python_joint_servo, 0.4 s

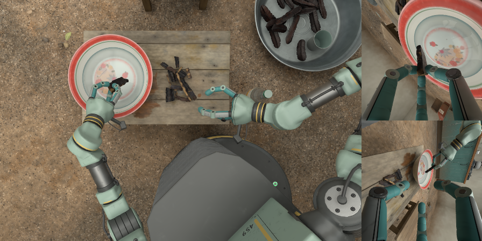R joints 46 75 -106 139 127 46 -65, 357 -206 492, 72 51 -47, 63 -20 75, 59, tips 0 -38 147, 32 19 147, -33 19 147. L joints 36 4 -26 70 -153 72 121, 633 -20 421, 41 -63 -66, -35 57 -75, 14, tips 0 16 146, 12 -8 145, -12 -7 145. Torso joints 9. Camera 400 -116 1358, -2 1 -100, -71 -71 1
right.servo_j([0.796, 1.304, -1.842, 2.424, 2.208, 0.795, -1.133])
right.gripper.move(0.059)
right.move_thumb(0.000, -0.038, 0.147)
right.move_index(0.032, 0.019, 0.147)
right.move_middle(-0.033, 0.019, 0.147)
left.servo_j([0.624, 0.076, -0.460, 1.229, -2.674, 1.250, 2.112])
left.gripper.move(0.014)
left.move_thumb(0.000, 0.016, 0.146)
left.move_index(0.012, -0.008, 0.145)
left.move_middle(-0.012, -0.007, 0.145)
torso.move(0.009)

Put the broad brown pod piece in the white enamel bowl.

right.servo_j([0.794, 1.303, -1.841, 2.422, 2.205, 0.795, -1.131])
right.move_index(0.032, 0.019, 0.146)
left.servo_j([0.719, 0.048, -0.592, 0.928, -2.557, 1.007, 2.223])
left.gripper.move(0.000)
left.move_thumb(0.000, 0.007, 0.141)
left.move_index(0.009, -0.003, 0.142)
left.move_middle(-0.008, 0.001, 0.141)
